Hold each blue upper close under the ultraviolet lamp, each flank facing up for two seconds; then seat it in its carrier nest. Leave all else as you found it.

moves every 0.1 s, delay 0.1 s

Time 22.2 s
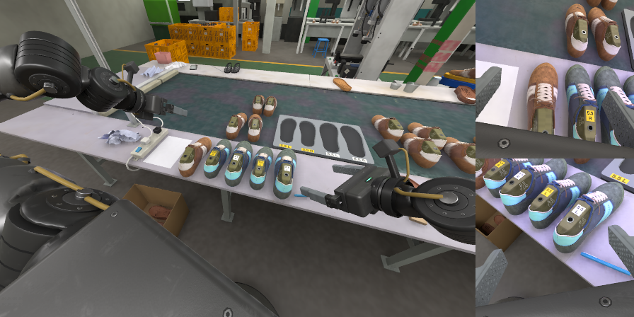C545 R552583315462559571585492553110e637550250 L443571381532563571593494463110e364533311 E532545

hold
E490491
E464469
E433443
E411424
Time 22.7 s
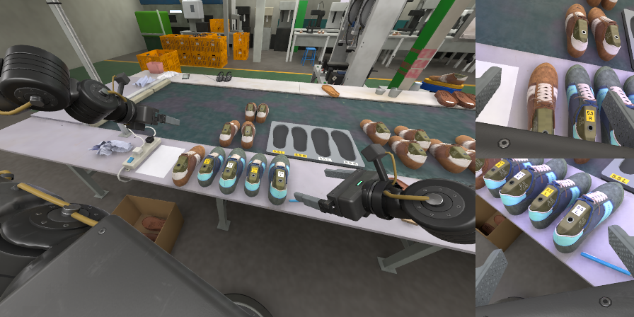C541 R545584318456559567580492559110e635552261 L431572375527563573595494470110e358534299 E527541

E410422
E431440
hold
hold
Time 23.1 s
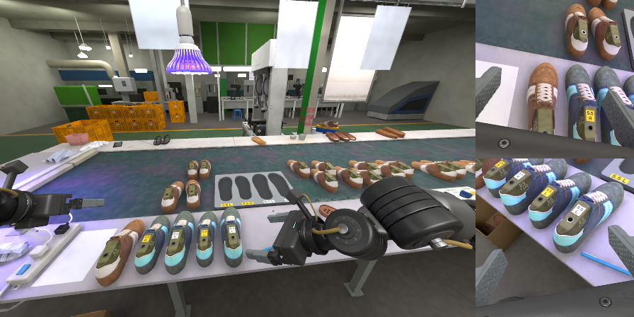C524 R512591327435559548555492583110e616558304 L385579340500563578600494505110e343541243 E507524

hold
hold
hold
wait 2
B501500503
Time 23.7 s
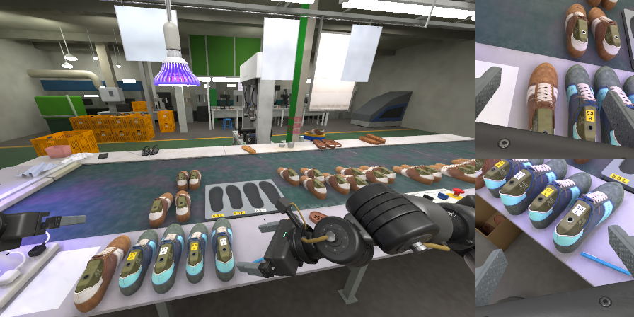C522 R508592327434559546552492585110e613559308 L381579336497563578599494509110e342541238 E505522

B502500512
B505500525
L499500499 B507500538
R498500500 B509500550
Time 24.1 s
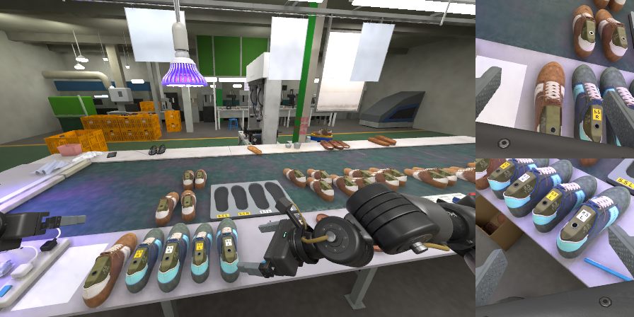C522 R508591327434559546552492585110e614559306 L381579336497563578599494509110e342541240 E505522

R498500500 L498501500 B511501559
L498500499 B513501567
B514501571
B515501575
